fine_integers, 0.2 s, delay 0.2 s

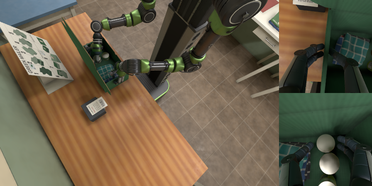R 483 -242 62, 58 0 -81, 0 -100 0, 62, tips 0 -41 145, 12 39 146, -12 39 146. L 436 11 111, 38 0 -93, -1 -100 0, 8, tips 0 14 146, 12 -11 146, -12 -11 146. Base. Camera 605 344 934, -28 -19 -94, -79 60 12
48340,-24237,6157,-29880,72,-9637,6243,0,-4076,14538,1152,3860,14597,-1152,3895,14615,43606,1141,11120,30821,-96,6008,847,0,1446,14558,1152,-1099,14643,-1151,-1123,14638,0,0,0

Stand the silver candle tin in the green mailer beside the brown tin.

47529,-24471,12084,-29629,-191,-10233,5745,0,-3634,14539,1152,3536,14612,-1152,3563,14617,43868,1346,15134,30424,-89,7646,2916,0,2781,14582,1152,-2407,14660,-1151,-2455,14700,10,-5,-1
